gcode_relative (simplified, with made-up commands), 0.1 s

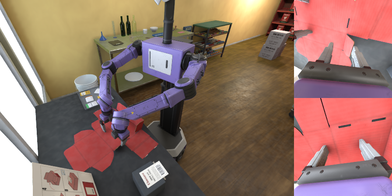R 561 -74 15, 0 0 -100, -100 6 0, 94. L 623 100 80, -2 -26 -96, 6 96 -26, 57. Base. Camera 908 563 763, -60 -52 -61, -65 76 -2

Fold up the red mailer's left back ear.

T2 G91 G1 X-0.6 Y-10.9 Z1.7 A-3.8 B0.1 C0.2 S56.0
